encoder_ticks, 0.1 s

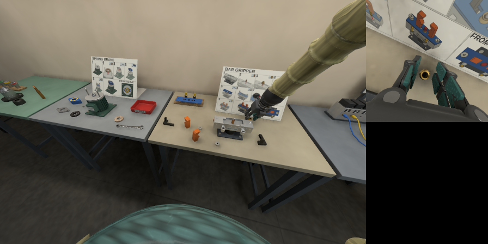R joints 143 3 -3 107 26 -11 144, 824 -254 40, 44 6 -90, 13 -99 0, 38. Torso joints 537. Base. Camera 132 20 532, 72 18 -67, 24 -97 0
3673,2078,2014,3267,2347,1926,3686,38,537,0,0,2048

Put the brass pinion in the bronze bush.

3673,2078,2014,3266,2347,1925,3686,0,537,0,0,2048
